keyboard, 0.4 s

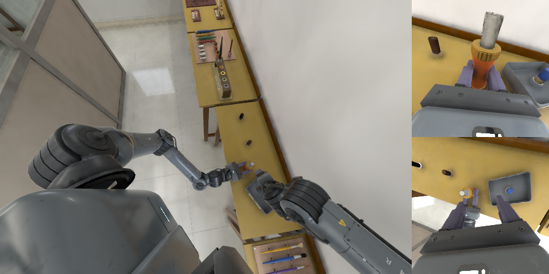R 248 615 42, 19 93 31, 55 16 -82, 70. L 238 784 124, 92 20 33, 34 0 -94, 33. Base. Camera 823, 0 93 36, 100 0 0

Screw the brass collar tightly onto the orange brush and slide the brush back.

R> d1 r1 s1 q1 l1 L> x33
